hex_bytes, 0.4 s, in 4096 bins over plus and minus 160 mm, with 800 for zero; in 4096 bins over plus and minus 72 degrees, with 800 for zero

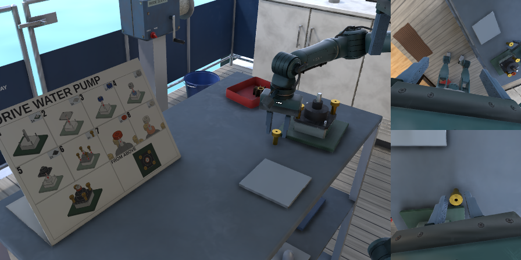R 244 603 966, 0 100 1, -91 0 41, 38. L 335 242 614, 0 100 0, -9 0 100, 110. Base. Camera 1510, 0 53 85, 100 -1 0

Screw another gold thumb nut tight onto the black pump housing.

800800800800800800FB9800800800800800800000800800800
